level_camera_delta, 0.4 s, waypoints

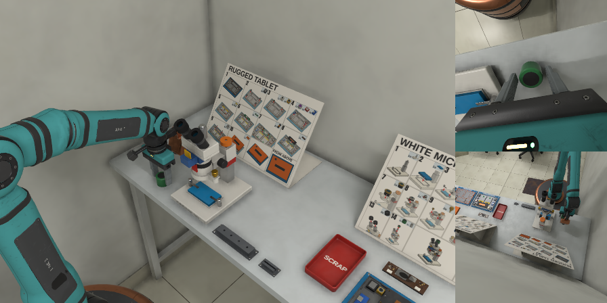R -249 907 1015, 0 100 -1, -73 0 68, 58. Base. Camera 934, -2 62 78, 100 3 0

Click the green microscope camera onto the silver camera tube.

R500501500500500500460 B500500500
